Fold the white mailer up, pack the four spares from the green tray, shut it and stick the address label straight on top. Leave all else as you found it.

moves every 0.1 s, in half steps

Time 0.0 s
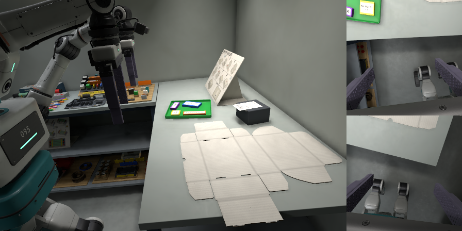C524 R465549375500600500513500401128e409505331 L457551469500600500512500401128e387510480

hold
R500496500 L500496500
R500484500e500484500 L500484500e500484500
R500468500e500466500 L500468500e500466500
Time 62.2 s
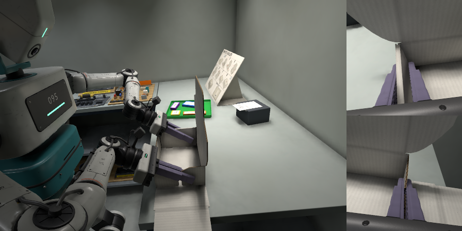C524 R511606368588548500500500400002e457560294 L514606426582557499500498400019e444555499

R500502498 L504500506506498502491
L504500506504498500492
L502502504504498500492
L502504502504498502494
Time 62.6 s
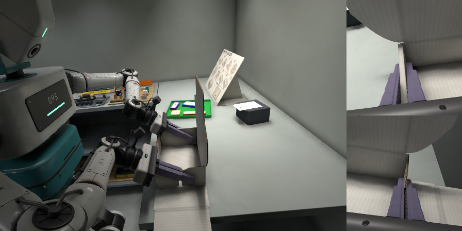C524 R511606368588548500500500400002e457560294 L515606426582557500500499400010e444554499

L502502500502498502495
L502502502502498502495
L500502500502498502497
L500504500
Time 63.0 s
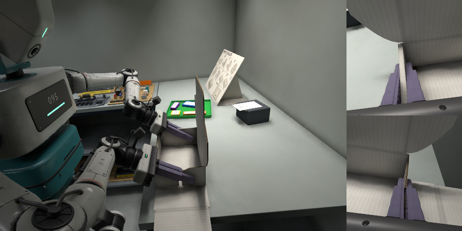C524 R511606367588548500500500400002e457560294 L515606426582557500500500400009e444554498

L502506500
L502510502
L502516502
L502520502
L502526502
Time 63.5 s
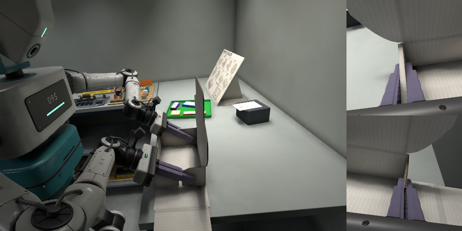C524 R511606367588548500500500400002e457560294 L515606426582557500500500400009e444555498

L502528502500498502506
L502530502
L502532502
L500534502
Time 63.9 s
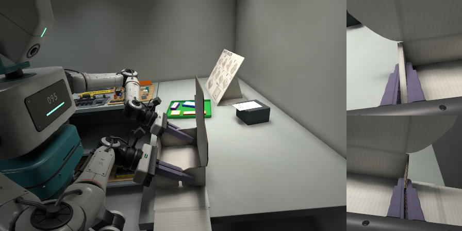C524 R511606367588548500500500400002e457560294 L515607426582557500500500400010e444555498

L502532502500496500500
hold
hold
L502524502500498496514
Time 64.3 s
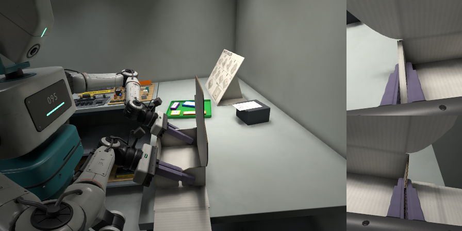C524 R511606367588548500500500400002e457560294 L515608426581559500500500400010e444555498

hold
L504522504502496494500
L504518508512498494500
L504518512518498492500
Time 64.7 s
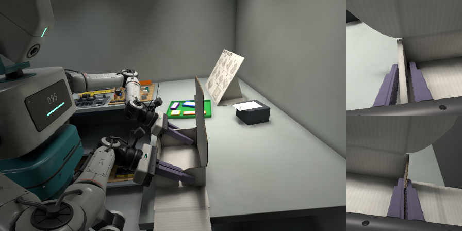C524 R511606367588548500500500400002e457560294 L514609426580560501500503400024e444555498

L506518512514498492500
L504522508
hold
hold
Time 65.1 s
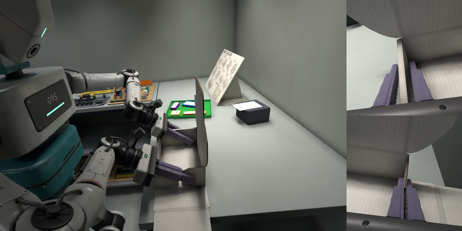C524 R511606367588548500500500400002e457560294 L514609427580560505500508400024e445555496

hold
L506512500492498492500e496508502
L506504494484498492500
L506496496488498490500
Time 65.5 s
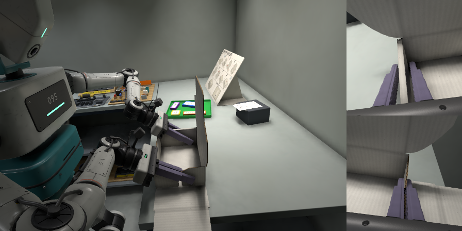C524 R511606367588548500500500400002e457560294 L514609426580560501500502400024e445554498

L504492500496498492500
L502494500
hold
hold
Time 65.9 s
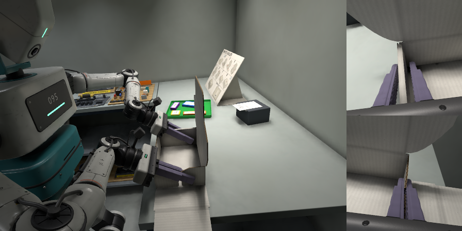C524 R511606368588548500501500400002e457560293 L515607426582558501501500400024e444555498

hold
hold
L502500500500500500476
hold
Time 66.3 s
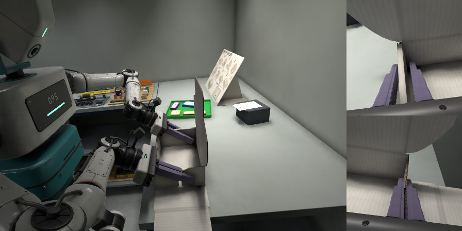C524 R511606368588548501501500400002e457560293 L515607426582558501501500400024e444555498

hold
hold
hold
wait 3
R500496496500500504526
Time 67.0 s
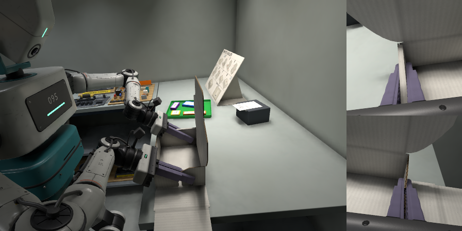C524 R511606367588548501501500400002e457560293 L515607426582558501501500400009e444555498

R496486494502500510527
R484460490506500520500e497460476
R472438487511498530524e491440462
R464426479519492542500 L506504516502496492500
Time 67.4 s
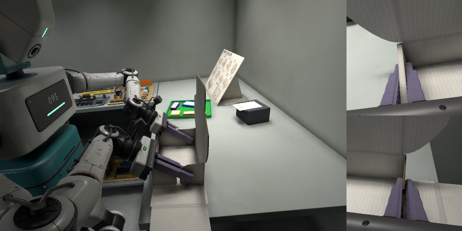C524 R508599365581558501499502400019e457553290 L515607426581559500501499400010e444554498

R467432463525488553500 L502504502498500494500
R477458449531484557492 L500502500494500500500
R487484440533482555485 L500502500492500502500
R494496432535482553500 L500502500492500502500
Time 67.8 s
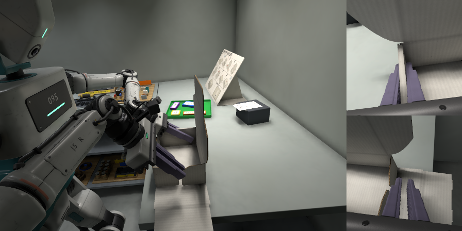C524 R503590355551583523505523403012e442545270 L515607427582557499501496400009e443555500

R494500430535482551495 L500502502494500500500
R494504428535482551500 L500502502494500500500
R494510426537482549495 L500502502492500502500
R494524418539484539500 L500502500492500502500
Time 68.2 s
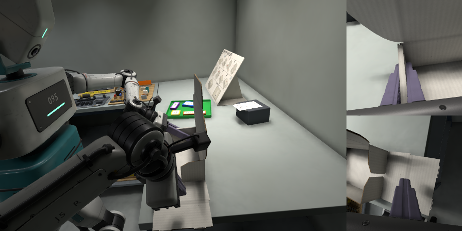C524 R502590338513585550503551414000e432547262 L515607427582557496501491400009e441556502

R494544412537486527500 L500502500494500502500
R498562418532492513500
R499572436524498505500 L500502500
R501568476512500500500
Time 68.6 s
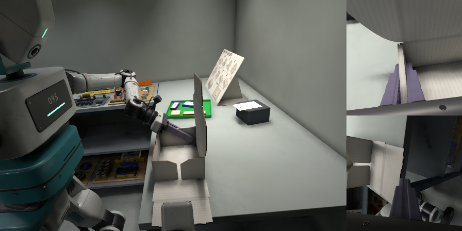C524 R501603321499571571500571429000e428554260 L515607427582557494501488401009e440556502

R500554518e502514504
R501530548500500500500e508504506
R501504558 L500502500500500500500
R499478550508500500500 L500502498508500500500
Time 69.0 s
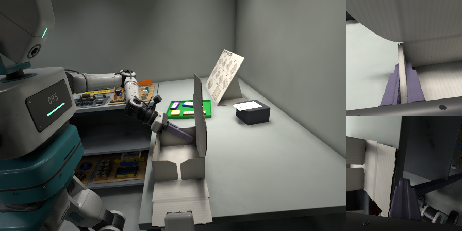C524 R501610329499569572500572431000e429557262 L515607427582557494501489401009e440556502

R499458538516500498500 L500502496516500500500
R501444540522500499500 L500502494520500502500e529490471
R501438552526500501520 L500502494520500502500
R498442566528500501500 L500502496512500500500
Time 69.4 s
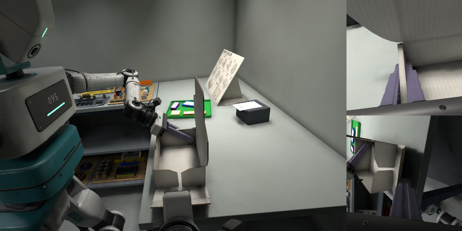C524 R501598338500557582501582443000e429557262 L515607426582557502501502400009e445555497

R498450574530500501540
R500464576528500501540
R500480572524500501540
R500494566518500500540
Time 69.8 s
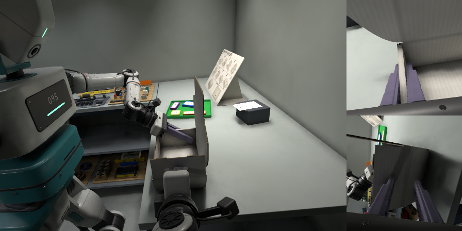C524 R501590355499540592500592460047e432562265 L515607426582557502501502400009e445555497

R499506556512500500533e514516514
R499506532
hold
hold
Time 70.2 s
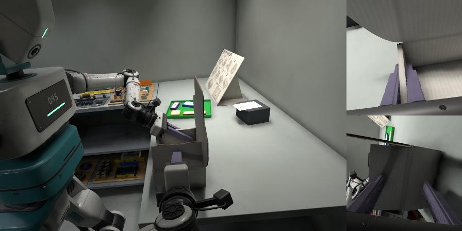C524 R501591362499535594500594465080e433564267 L515607426582557502501502400009e445555497

R500502500500500500500
hold
R504500514498504498500 L500502500506498502500
R509498536494508496500
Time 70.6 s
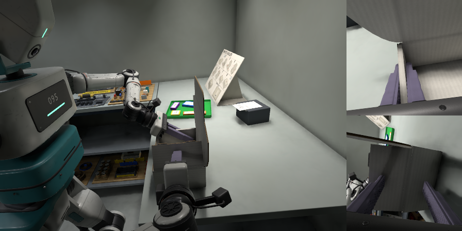C524 R501591364501536593500593464080e433564267 L515607426582557502501502400009e445555497

R513502544480512494495 L500502500
R513508534462518489500 L500502500504498500500
R516514520452522485488
R516516512448522483500
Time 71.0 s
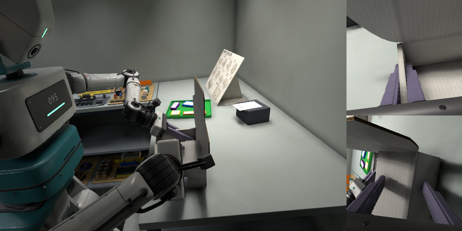C524 R504593371518560578502579439070e437556267 L515607426582557503502502400009e445555496

R518518508450522481484
R518518508453522477500
R520520508455522473500
R522520509457520469500
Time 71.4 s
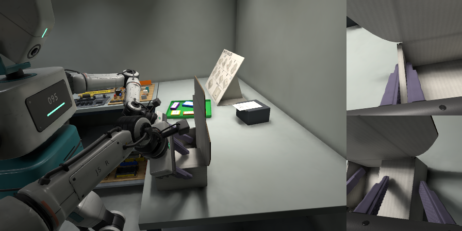C524 R508596372542577548502552414064e444545272 L515607426582557504503503400009e446555496

R524524507457518467496 L500502496502502502500
R524530505457516465500e555490565 L500502496500502502500
R524534503457512463493
R524538499459508463500 L498502496498502500500
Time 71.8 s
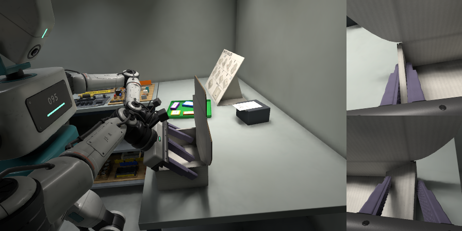C524 R512600373567572516502520402054e455542286 L515607427582557504504502400009e446555496

R522540495463506465490
R522540487469506465486 L500502494498504500500
R516532482481502474500
R509522472492500490497
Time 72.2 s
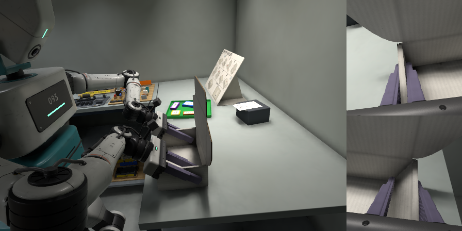C524 R516606370582557502503500400038e461547297 L515607426582557503503501400009e445556496

R505512470498502498494e492498484 L498502496498504500500
R502506482e496494492
R502504488498502502483e498498498
Re498502496
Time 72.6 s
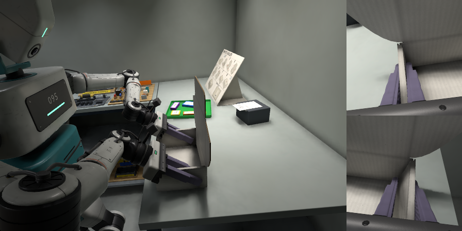C524 R516606368582557504503502400025e460547294 L515607425582557502503500400009e445555496

hold
hold
R504504490496504500490
R504502492496504500490
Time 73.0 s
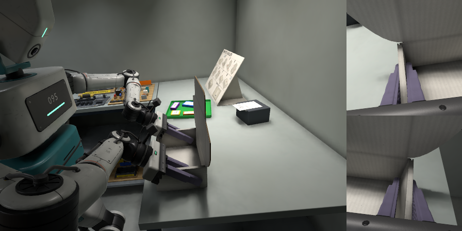C524 R516606368582557504503502400020e459547293 L515607425582557502503500400009e445555496

R504502492494504502490
R504500494494504502490
R502500494496504502492
R502500496498502500493
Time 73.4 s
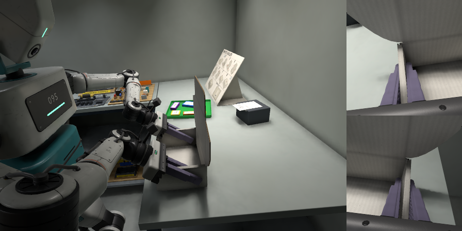C524 R516606367582557503502501400011e459547293 L515607426582557502503500400009e445555497

R502502496498502500493
R502502500498502500495
R502500500498502500495
R504502500498502500497
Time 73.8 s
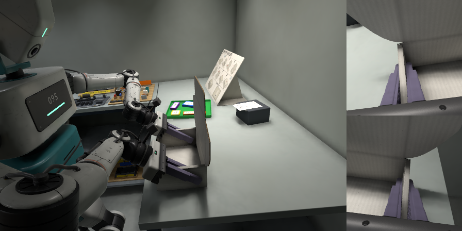C524 R516606367582557502503500400009e459547293 L515607426582557502503500400009e445555497

R504504500
R502508498
R502512498
R502516498
R502522498500502502506
R502526498
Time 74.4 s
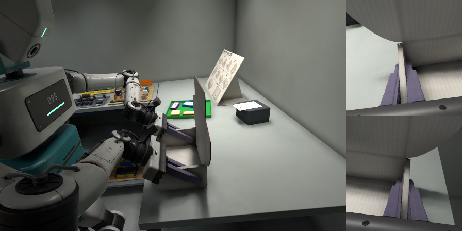C524 R516607367582557503503500400010e459547293 L515607426582557503503500400009e445555497

R502526498500504500500
R502526498
R502528498
R502528498
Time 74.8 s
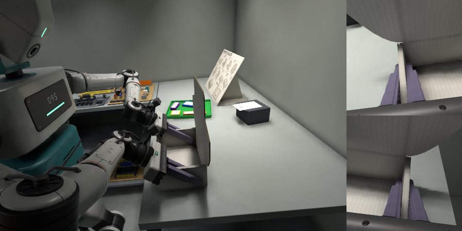C524 R516608367581558502503500400010e459548293 L515607426582557503503500400009e445555497

R502526498498502498506
hold
R502526498500502496500
R502526498500502496515
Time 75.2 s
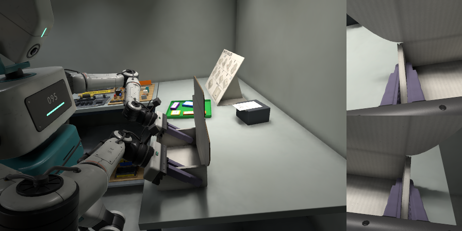C524 R516608367581559502503500400009e459548293 L515607426582557503503500400009e445555497

hold
hold
hold
R504518494492502492500
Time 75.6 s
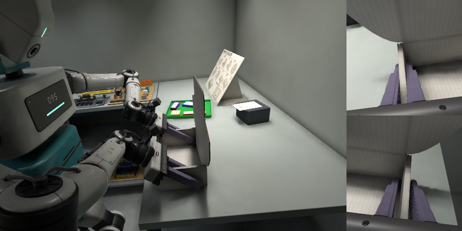C524 R516609367580560503503501400024e459548293 L515607426582557503503500400009e445555497

R504518488484502492500
R504518488482502492500e511504526
R504520490
hold
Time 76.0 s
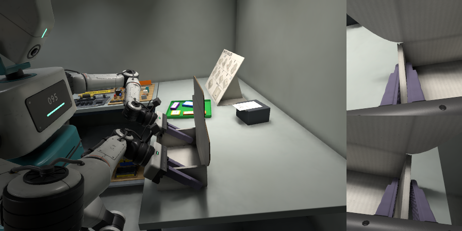C524 R516609366580560498503492400024e461546296 L515607426582557503503500400009e445556497

R504522494
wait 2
R508512502508502490500
R512504508516500490500
R512496506
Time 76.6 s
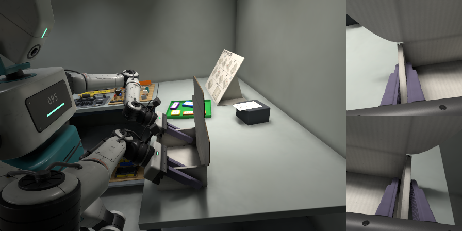C524 R516608367580560502504499400024e460547294 L515607426582557503503500400009e445556497

R510494500502502492505 L500502498500502500521
R506496500
R502498500500500496500
hold
